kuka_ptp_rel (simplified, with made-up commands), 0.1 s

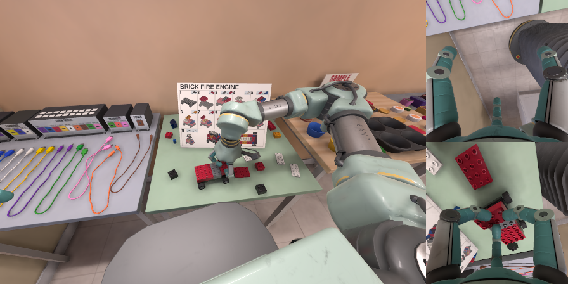R joints 95 43 -98 130 -124 99 122, 391 -166 69, 5 3 -100, -40 92 0, 23, tips 0 -19 132, 17 9 132, -17 9 132. L joints 132 74 -92 124 -120 151 -86, 299 368 290, 0 0 -100, 17 -98 0, 142, tips 0 82 147, 71 -41 147, -71 -41 147. Torso joints 269. Base. Head -18 45. Camera 102 -24 527, 67 -22 -71, -31 -95 0

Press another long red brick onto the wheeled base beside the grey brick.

R: PTP_REL {A1 -0.24, A2 -0.01, A3 -0.12, A4 0.02, A5 -0.26, A6 -0.14, A7 0.13}
R: GRIP(19.7)
